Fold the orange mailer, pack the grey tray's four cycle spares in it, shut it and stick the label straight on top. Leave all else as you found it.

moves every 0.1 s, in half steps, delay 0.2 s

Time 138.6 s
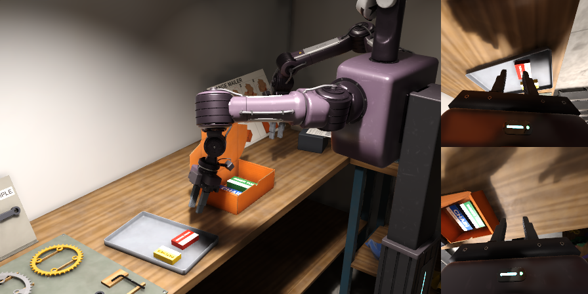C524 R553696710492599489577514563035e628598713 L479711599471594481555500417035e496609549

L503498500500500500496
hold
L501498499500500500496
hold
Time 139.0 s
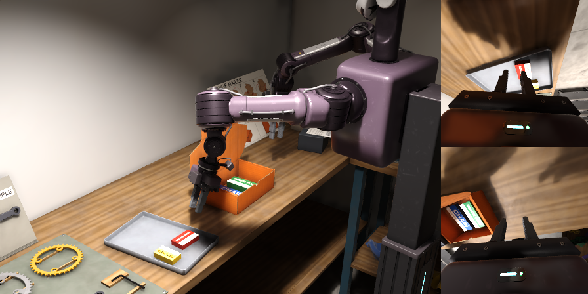C524 R553696710492599489577514563035e628598713 L479711600472594481555500416027e496609549

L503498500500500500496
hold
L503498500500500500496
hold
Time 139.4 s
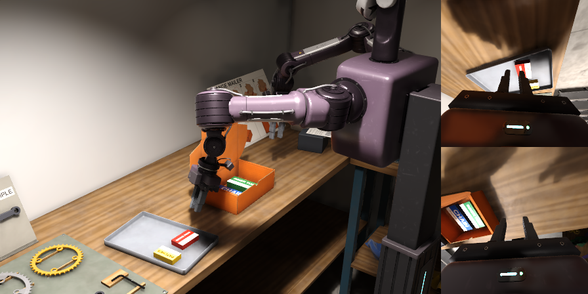C524 R553696710492599489577514563035e628598713 L479711600472594481555500416019e496609549

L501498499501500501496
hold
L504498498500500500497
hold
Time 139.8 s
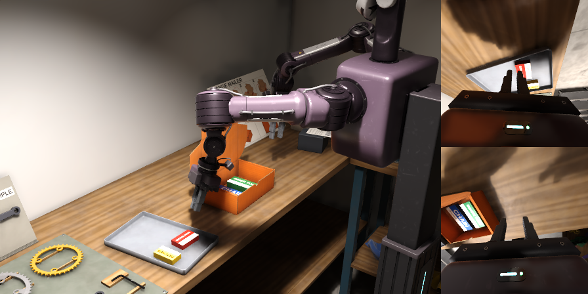C524 R553696711492599489577514563035e628598713 L479711600471594482555501416011e496609548

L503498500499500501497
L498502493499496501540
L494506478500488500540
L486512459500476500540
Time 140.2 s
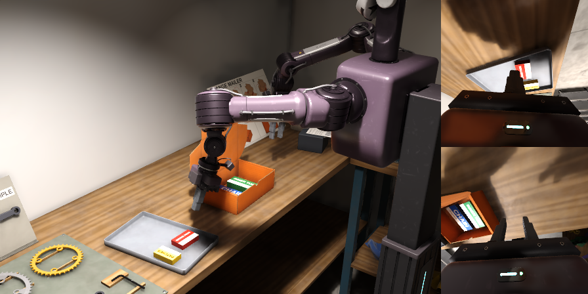C524 R553696710492599489577514563035e628598713 L479711599471594481555500417000e496609548

L477518443500466500540
L477518440500466500540
L483514454500474500540
L492506473500484500500
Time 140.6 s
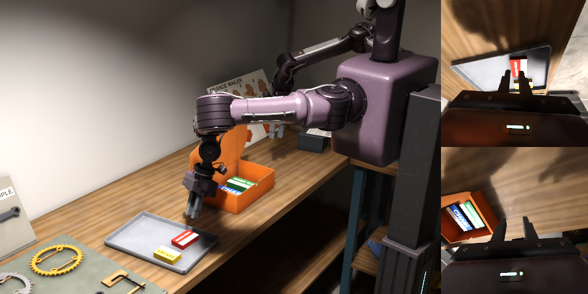C524 R553696710492599489577514563035e628598713 L474714590476594476571500430032e497611543

L498500490
hold
hold
hold
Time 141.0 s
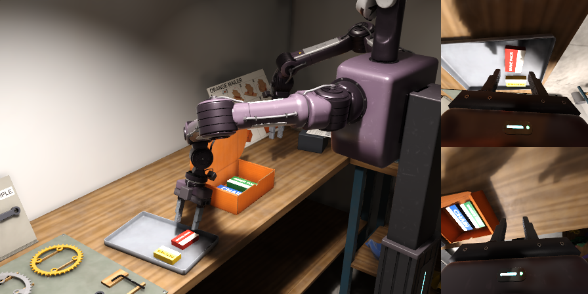C524 R553696710492599489577514563035e628598713 L472716584479594474578500437065e498612541

hold
hold
L503508500500500500496
L501522499
L500536497
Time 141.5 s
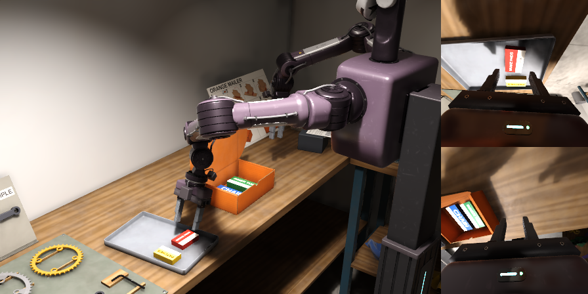C524 R553696710492599489577514563035e628598713 L472717585479594474578500437065e497612541

L499546499499502501500
L500544500e492512529
L503536500
L503518500
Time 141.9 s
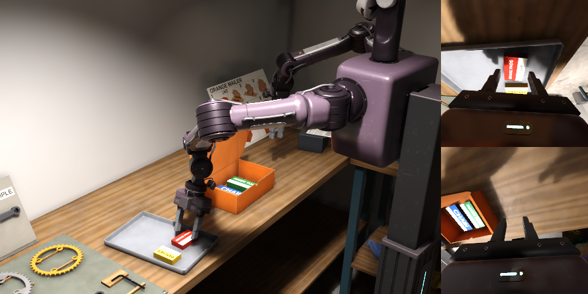C524 R553696710492599489577514563035e628598713 L472727584478594473577499436061e496615546

hold
hold
hold
hold
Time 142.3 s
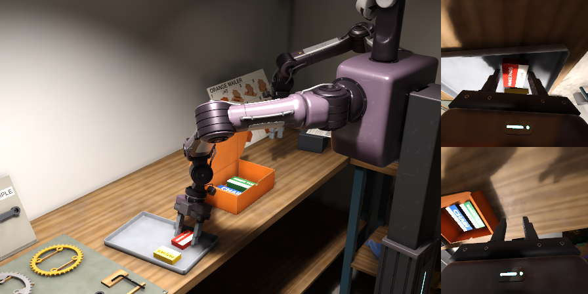C524 R553696710492599489577514563035e628598713 L472729584478594473577500436061e496616547

hold
L501498501
hold
hold
hold
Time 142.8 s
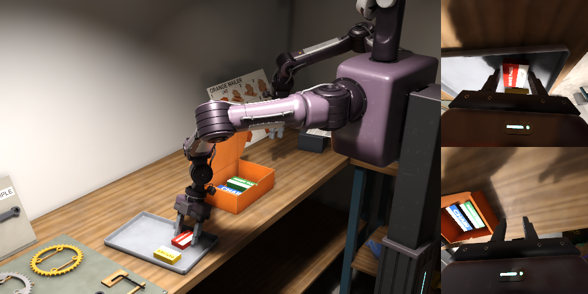C524 R553696710492599489577514563035e628598713 L472729584478594473577500436061e496616547

L503498500500500500496
hold
L503498500500500500496
hold
L503496500500500500496
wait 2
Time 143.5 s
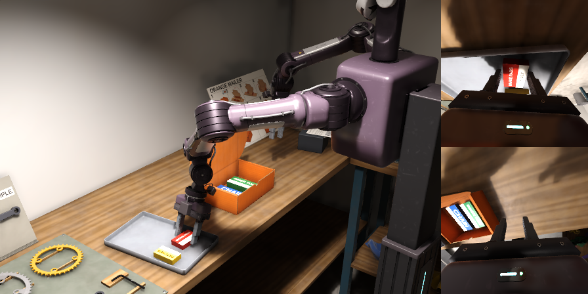C524 R553696710492599489577514563035e628598713 L472729585478594473577500436057e496616547

L501498499501500501496
hold
L503498500500500500496
L503498500
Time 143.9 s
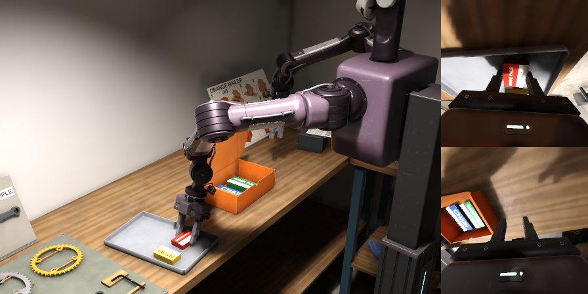C524 R553696710492599489577514563035e628598713 L472729584478594474577500436050e496616546

L503498500500500500496
hold
L503498500500500500496
L503490500500500500505
L503472500
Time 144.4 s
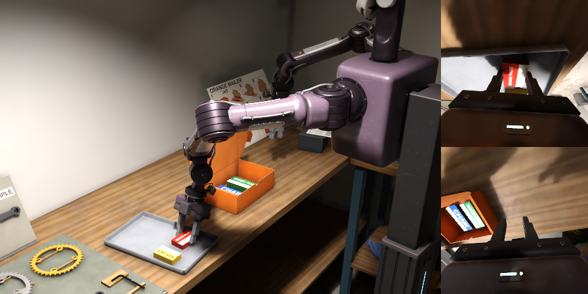C524 R553696710492599489577514563035e628598713 L472729585478594474577500436047e496616546

L506452505500502500500
L513436521500508500500
L524434547499518501500
L538440577499530501500e489478550
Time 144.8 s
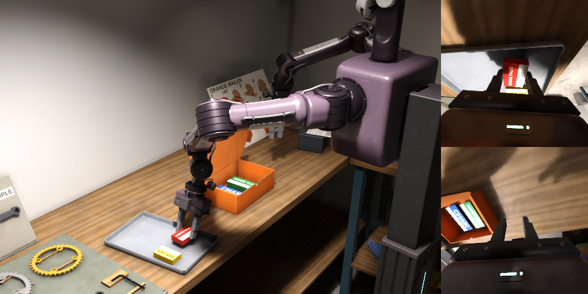C524 R553696710492599489577514563035e628598713 L472722586478594474576500435047e497613544

L541456582500544500500e490478551
L530474564500554500500
L523486546500560500500
L521488539500562500500
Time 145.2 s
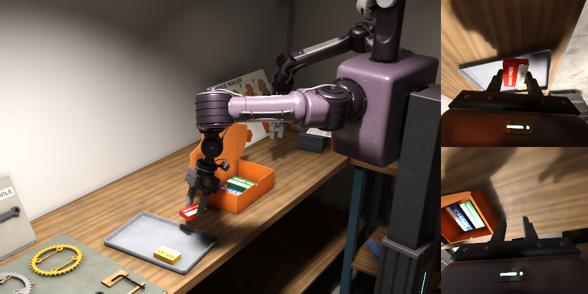C524 R553696711492599489577514563035e628598713 L479710601471594481555500417047e495609551

L521488542501562499500
L521490547501560499500
L526492552500560500500e500494506
L528492552501562501500e499492507
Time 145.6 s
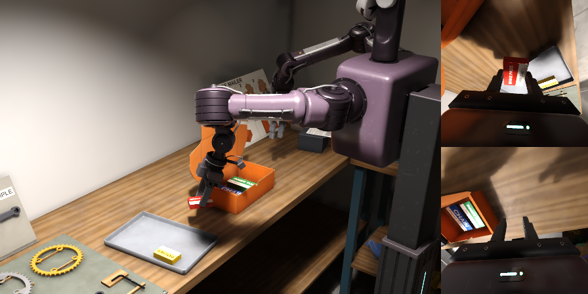C524 R553696710492599489577514563035e628598713 L484708611466594496511500401047e496608550

L531492554501556501500e499490513
L536492561500546500500
L545494572500536500500
L552494585500526500500
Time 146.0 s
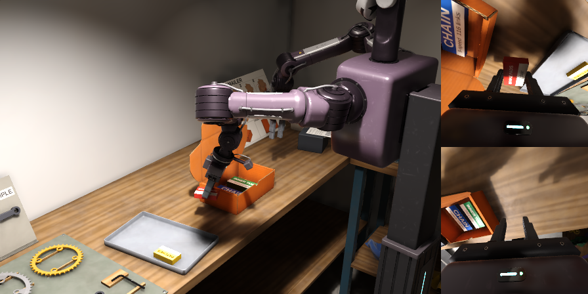C524 R553696711492599489577514563035e628598713 L490707623467594511467500406047e495606554

L557496592500520500500
L558498593500520500500
L553508580501518499500e513504589
L540526560501512499500
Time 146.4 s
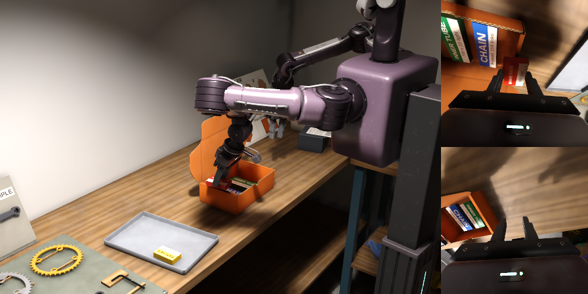C524 R553696711492599489577514563035e628598713 L501706643470594517449500414047e495606573

L524548536501508501500
L510570512
L501570499
L500550497501500499500
